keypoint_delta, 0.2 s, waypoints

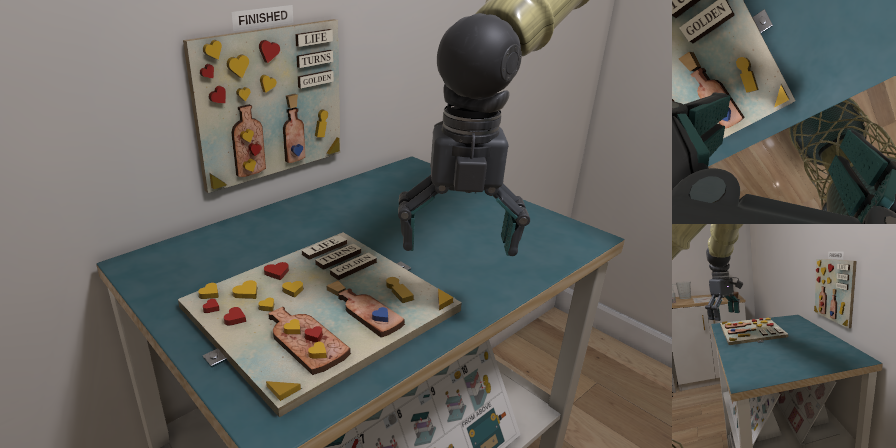R 147 359 610, -1 100 1, 99 1 -12, 112. Base. Camera 477, -1 47 88, 100 2 0

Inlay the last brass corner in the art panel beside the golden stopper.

R509469498505501499496500500 B500500500
